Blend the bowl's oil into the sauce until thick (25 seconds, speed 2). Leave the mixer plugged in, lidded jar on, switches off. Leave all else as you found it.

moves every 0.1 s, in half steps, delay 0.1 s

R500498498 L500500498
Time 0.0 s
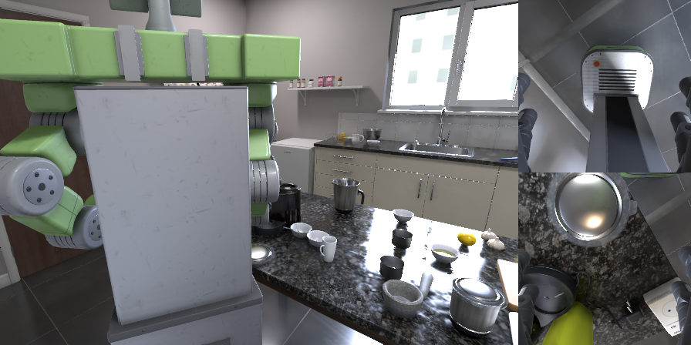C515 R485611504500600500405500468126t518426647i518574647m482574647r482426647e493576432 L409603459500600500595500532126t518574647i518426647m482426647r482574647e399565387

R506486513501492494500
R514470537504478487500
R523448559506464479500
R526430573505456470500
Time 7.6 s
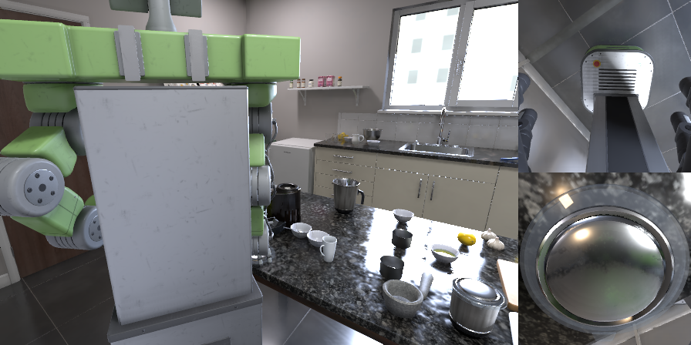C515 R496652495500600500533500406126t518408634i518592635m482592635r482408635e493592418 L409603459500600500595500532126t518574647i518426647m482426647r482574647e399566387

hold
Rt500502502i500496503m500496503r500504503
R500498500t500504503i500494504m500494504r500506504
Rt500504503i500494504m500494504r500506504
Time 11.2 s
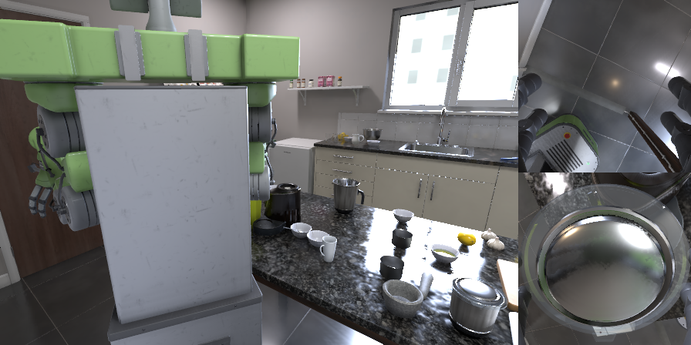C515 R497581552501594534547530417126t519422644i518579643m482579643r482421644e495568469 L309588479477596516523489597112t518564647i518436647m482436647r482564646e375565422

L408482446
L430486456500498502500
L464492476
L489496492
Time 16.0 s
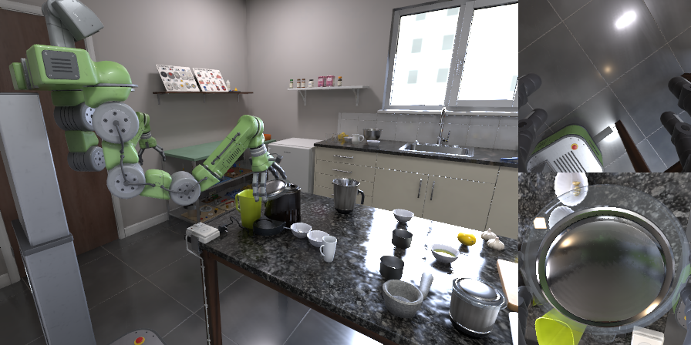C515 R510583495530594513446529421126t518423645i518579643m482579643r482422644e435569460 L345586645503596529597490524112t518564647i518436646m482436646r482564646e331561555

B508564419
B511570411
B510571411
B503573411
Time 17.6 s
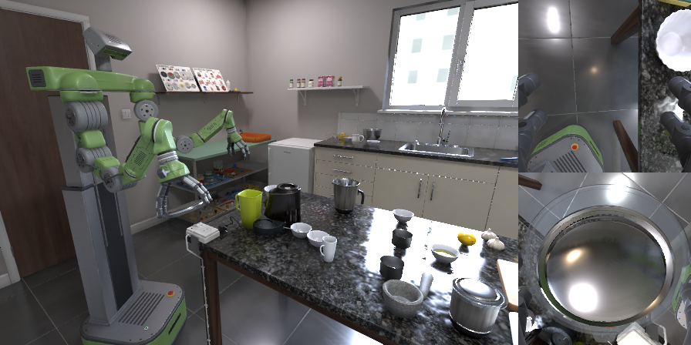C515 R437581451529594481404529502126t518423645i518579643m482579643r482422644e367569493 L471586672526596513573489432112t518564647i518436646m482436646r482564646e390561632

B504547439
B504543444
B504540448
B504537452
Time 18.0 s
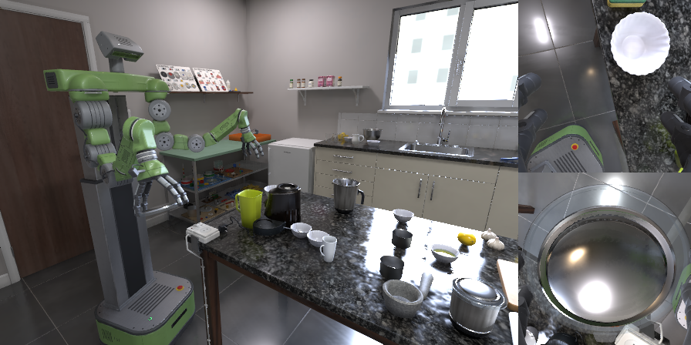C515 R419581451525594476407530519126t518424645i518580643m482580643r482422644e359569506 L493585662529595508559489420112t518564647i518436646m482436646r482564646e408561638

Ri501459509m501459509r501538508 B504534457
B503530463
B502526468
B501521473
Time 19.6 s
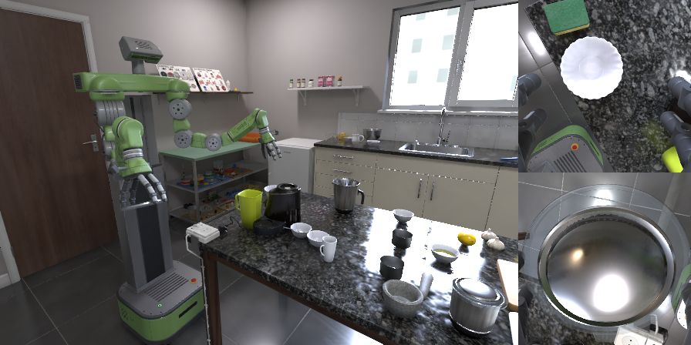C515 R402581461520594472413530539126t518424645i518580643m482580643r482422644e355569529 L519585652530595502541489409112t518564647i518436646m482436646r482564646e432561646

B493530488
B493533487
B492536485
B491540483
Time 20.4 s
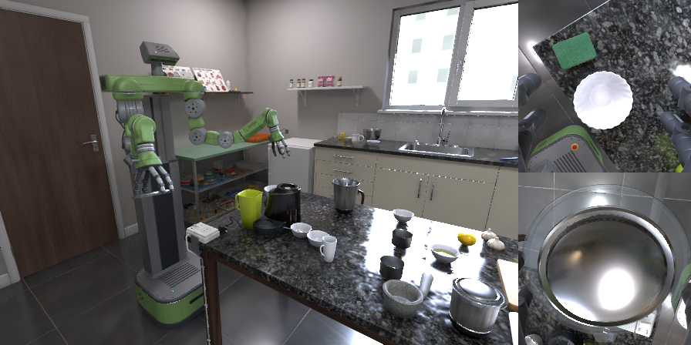C515 R401581488517594470417530547126t518424645i518580643m482580643r482422644e360569558 L536585666530595499532489406112t518564647i518436646m482436646r482564646e448561667

B488553478
B488556477
B488558477
B487560476
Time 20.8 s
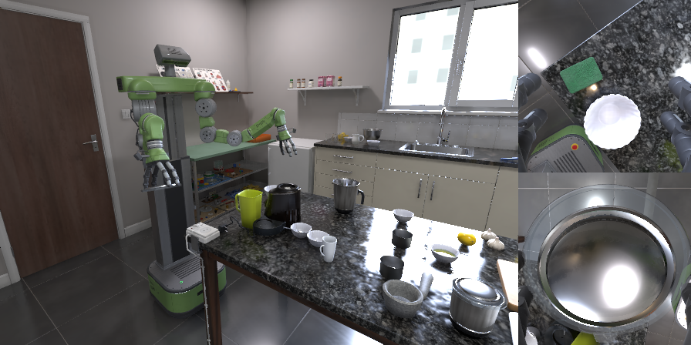C515 R402581506515594469420530553126t518424645i518580643m482580643r482422644e366569578 L549585675530595497525489404112t518564647i518436646m482436646r482564646e461561682

B487561475
B487562474
B486564473
Rr501535507 B486565473
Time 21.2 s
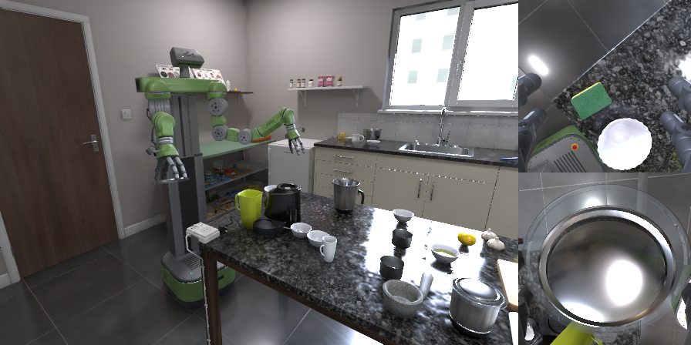C515 R405581528512594468425530559126t518424645i518580643m482580643r482422644e374569602 L564585684529596494518489402112t518564647i518436646m482436646r482564646e477561698

B486566473
B486567473
B486568473
B486568472
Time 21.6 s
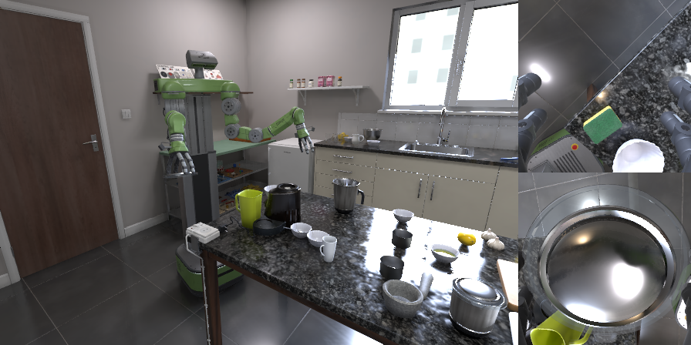C515 R410581550510594467430530565126t518424645i518580643m482580643r482423644e385569627 L581585693529595492510489401112t518564647i518436646m482436646r482564646e495561714

B485568472
B485568472
B486568472
B486567472
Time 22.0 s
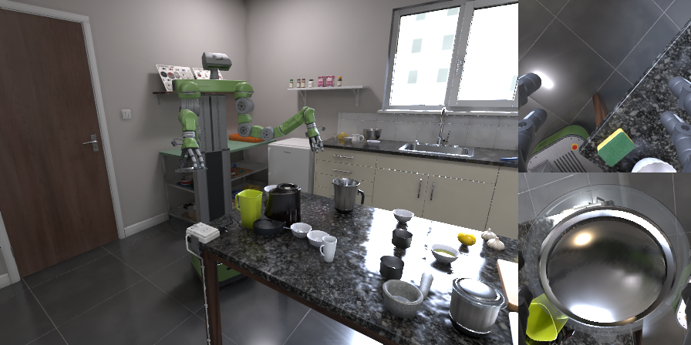C515 R417581576506594466436530571126t518424645i518580643m482580643r482423644e402569657 L602585701528595489500489401112t518564647i518436646m482436646r482564646e521561732

B486566473
B486566474
B486565474
B486563474
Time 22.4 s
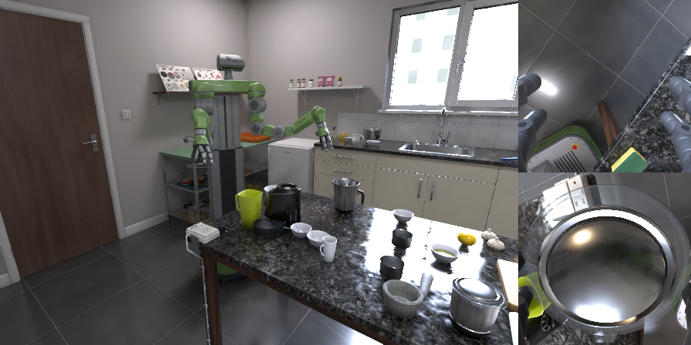C515 R426581597503594466442530576126t518424645i518580643m482580643r482423644e418569679 L621585707527596487492489401112t518564647i518436646m482436646r482564646e542561744

Rr501534507 B487562474
B487560475
B488558476
B488556477
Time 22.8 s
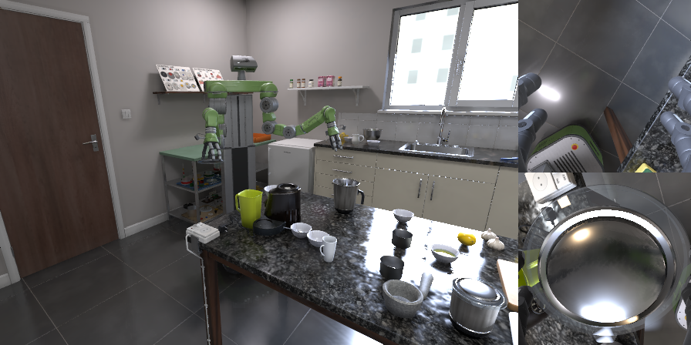C515 R434581614501594466448530580126t518424645i518580643m482580643r482423644e429569694 L636585710526596485485489402112t518564647i518436646m482436646r482564646e558561752

Ri501458508m501458508r501534507 B488554478
B489551479
B489549480
B490546481
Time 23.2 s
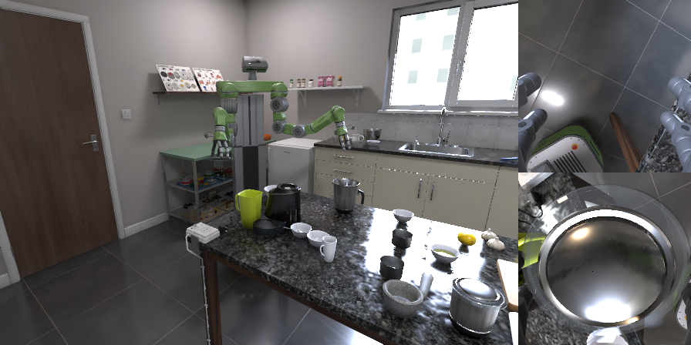C515 R444581629499594466453530583126t518424645i518580643m482580643r482422644e444569711 L651585712525596484479489403112t518564647i518436646m482436646r482564646e577561759

B490544482
B491541483
B492537485
B492534486
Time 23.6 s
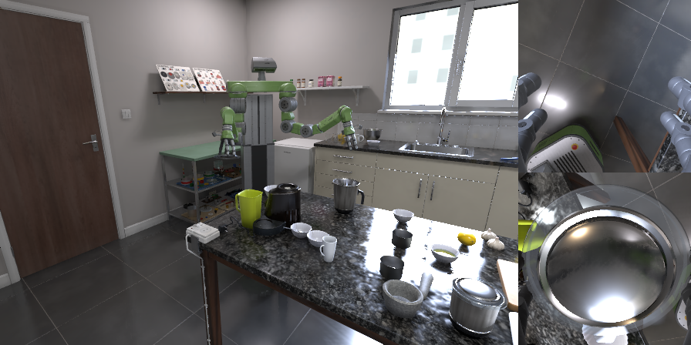C515 R453581643497594466458530586126t518423645i518580643m482580643r482422644e460569726 L665585713523596482473489404112t518564647i518436646m482436646r482564646e595561765

Ri501459509m501458509r501533508 B493531487
B494528489
B495524490
B495520492
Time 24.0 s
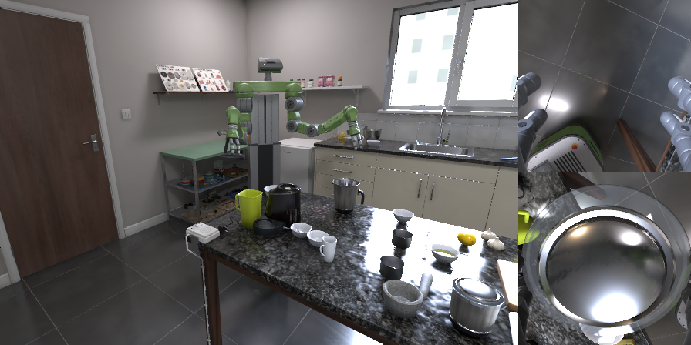C515 R458581650496594466461530587126t518423645i518580643m482580643r482422644e467569732 L673585713523596481470489405112t518564647i518436646m482436646r482564646e603561767

B496517493
B497514494
B498510496
B498506498
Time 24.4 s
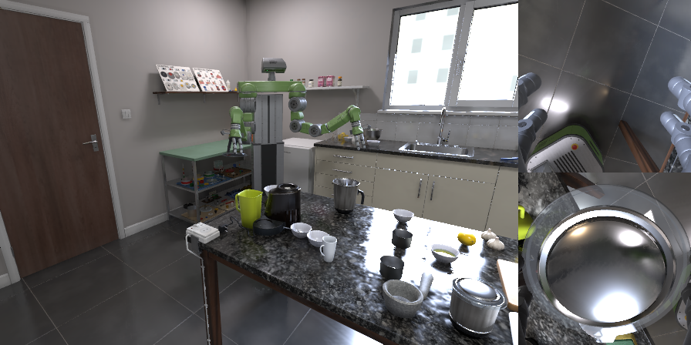C515 R462581654495594466463530588126t518423645i518580643m482580643r482422644e473569736 L677585713523596481468489406112t518564647i518436646m482436646r482564646e610561769

hold
B500502498
B501505496
B502509494
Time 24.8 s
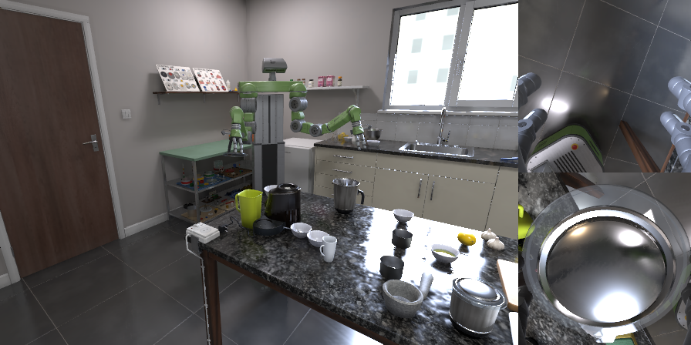C515 R462581655495594466463530588126t518423645i518580643m482580643r482422644e474569737 L678585713523595481467489406112t518564647i518436646m482436646r482564646e611561769

Ri501459508m501458508r501532507 B503513492
B504517489
B504520486
B505524484
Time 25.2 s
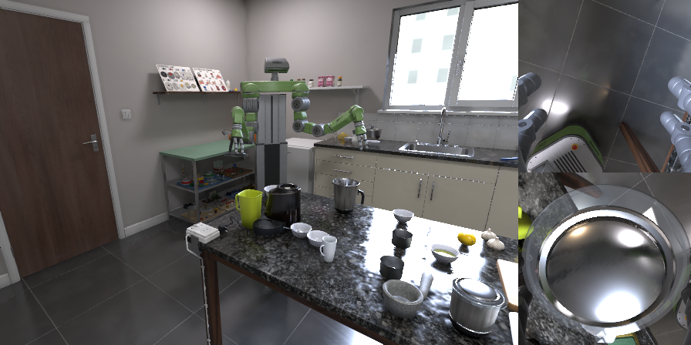C515 R464581657494594466466530589126t518423645i518580643m482580643r482422644e478569739 L681585708522595480465489407112t518564647i518436646m482436646r482564646e616561767

B506527482
B506530480
B507533477
B508537475
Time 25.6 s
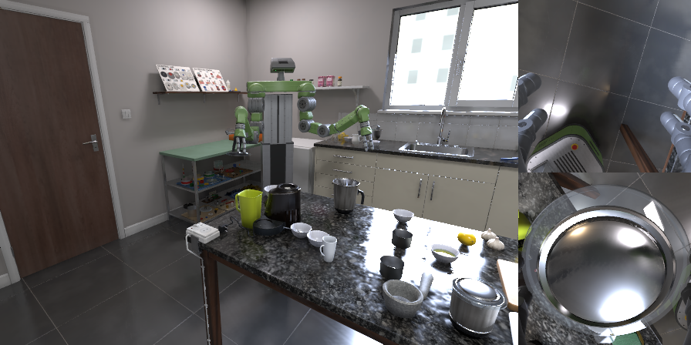C515 R468581661492594467471530591126t518423645i518580643m482580643r482422644e486569741 L688585699521595479459489409112t518564647i518436646m482436646r482564646e625561762

B509540473
B509543471
B510545469
B511548467
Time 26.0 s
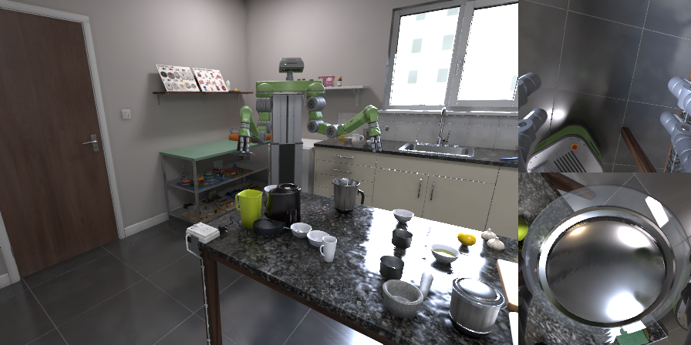C515 R474581666489594467479530593126t518423645i518580643m482580643r482422644e499569744 L696585685519595477452489413112t518564647i518436646m482436646r482564646e639561753

B512551466
B512553464
B513555462
B513557461
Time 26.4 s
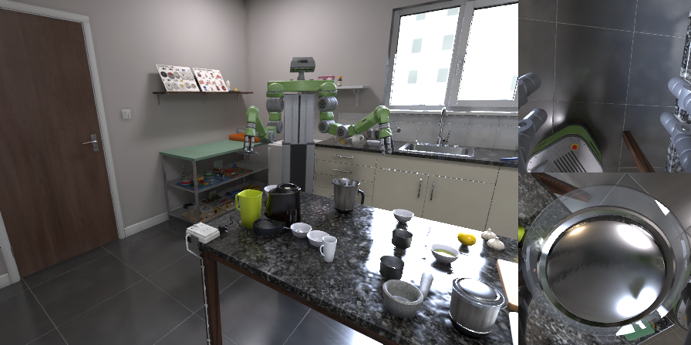C515 R482581671486594469489530595126t518423645i518580643m482580643r482422644e515569746 L705585666516595475443489419112t518564647i518436646m482436646r482564646e655561740

B514560460
B514561458
B515562458
B515564457
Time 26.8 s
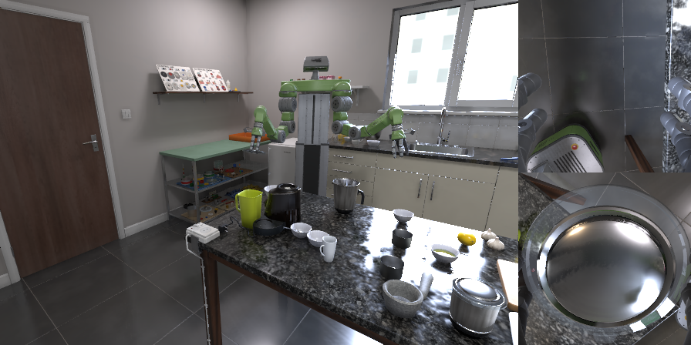C515 R494581676481594471503530595126t518423645i518580643m482580643r482422644e539569746 L715585640513596473432489428112t518564647i518436646m482436646r482564646e677561719

B515565456
Ri501459509m501458509r501531508 B515565455
B516566455
B516567454
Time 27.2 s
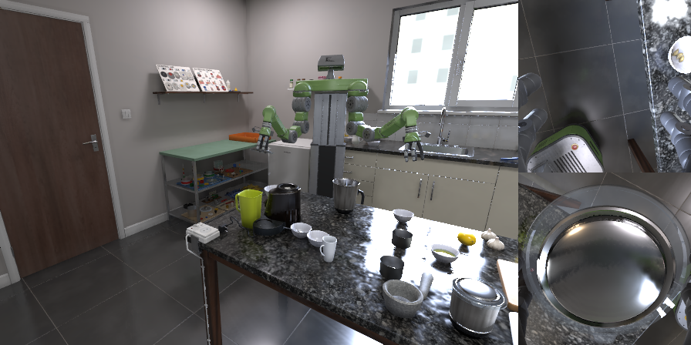C515 R505581680478594474514530594126t518423645i518580643m482580643r482422644e555569744 L719585618509596472424489437112t518564647i518436646m482436646r482564646e689561703

B516567454
B516567454
B516567455
B516567455
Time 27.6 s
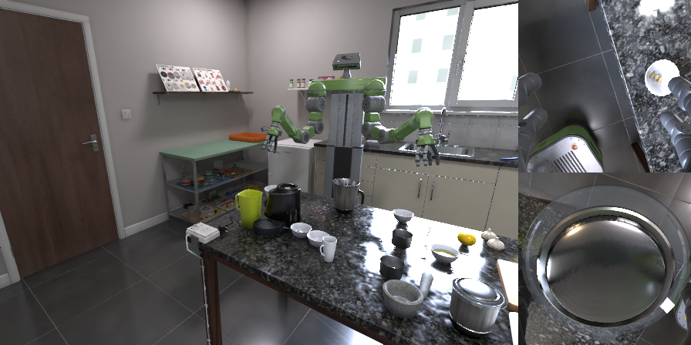C515 R517581682474594477527530591126t518423645i518580643m482580643r482422644e576569739 L721585590505596471415489448112t518564647i518436646m482436646r482564646e703561679

B516566455
B516566454
B515565455
B515564456
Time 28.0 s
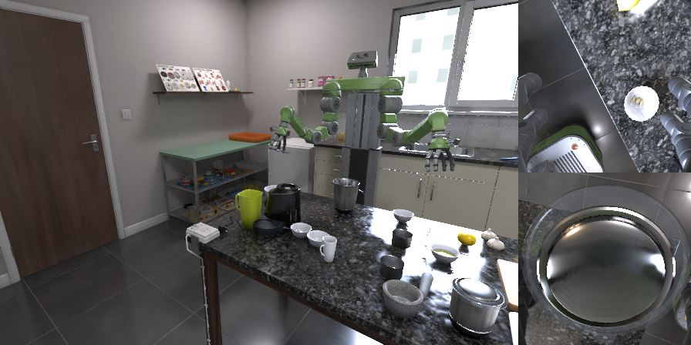C515 R530581683471594481540530587126t518423645i518580643m482580643r482422644e596569730 L719585563501596470409489460112t518564647i518436646m482436646r482564646e714561653

Ri501459508m501458508r501531507 B515562458
B514561459
B514560459
B513557461
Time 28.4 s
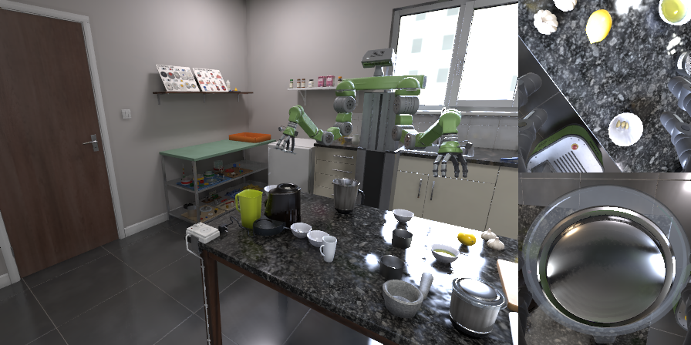C515 R542581681469594485551530581126t518423645i518580643m482580643r482422644e614569720 L714585538497596471405489472112t518564647i518436646m482436646r482564646e721561628

B513556462
B512553464
B512551466
B511549467
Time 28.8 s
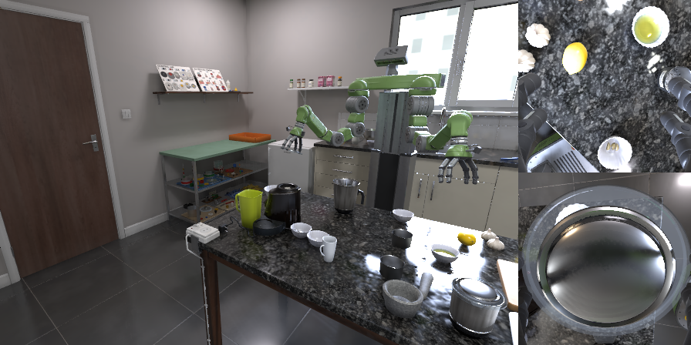C515 R554581678467594489561530574126t518423645i518580643m482580643r482422644e632569706 L706585515494596471402489485112t518564647i518436646m482436646r482564646e724561600

B510546469
B510543471
B509540473
B508537474
